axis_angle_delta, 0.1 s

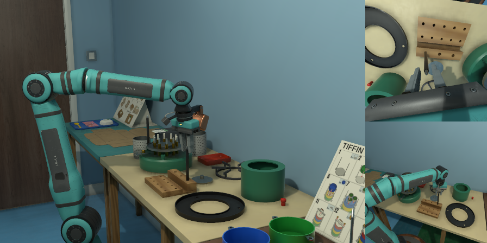R 364 -321 170, 10 0 -99, 0 100 0, 28. Camera -799 -1504 614, 68 71 -20, 72 -70 -2

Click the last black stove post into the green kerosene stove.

position: 0.0 0.1 -1.5; rotation: -0.69 -0.52 0.50 0.1
